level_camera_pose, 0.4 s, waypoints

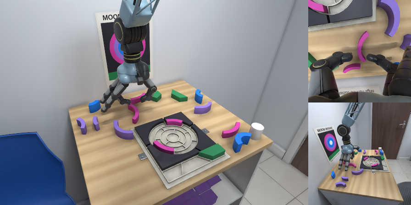R -77 408 627, 0 100 0, -96 0 -29, 36, tips 0 -31 157, 30 124 157, 0 29 160, -30 124 157. Base. Camera 470, 0 55 84, 100 1 0
R481602407500600500404500471036t500500500i500500500m500500500r500500500 B500500500

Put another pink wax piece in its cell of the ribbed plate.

R481606407500600500404500471025t500505501m500493500
